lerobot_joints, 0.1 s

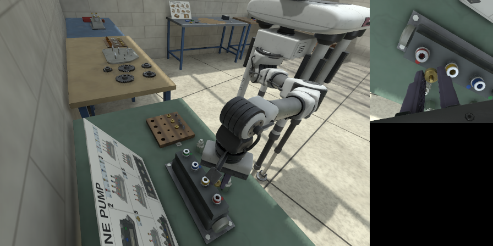R joints -59 101 86 61 82 99 142, 810 296 177, 0 -1 -100, 57 -82 0, 18. Torso joints 584. Base. Camera 1063 439 596, -49 -60 -64, -81 58 8
{"j1.pos": -58.6, "j2.pos": 101.4, "j3.pos": 85.8, "j4.pos": 60.7, "j5.pos": 81.7, "j6.pos": 99.2, "j7.pos": 142.1, "grip.pos": 17, "t1.pos": 583.9, "forward.pos": 0.0, "left.pos": 0.0, "turn_left.pos": 0.0}

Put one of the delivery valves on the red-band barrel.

{"j1.pos": -57.2, "j2.pos": 100.6, "j3.pos": 86.9, "j4.pos": 56.3, "j5.pos": 83.0, "j6.pos": 98.2, "j7.pos": 145.4, "grip.pos": 8, "t1.pos": 583.9, "forward.pos": 0.0, "left.pos": 0.0, "turn_left.pos": 0.0}
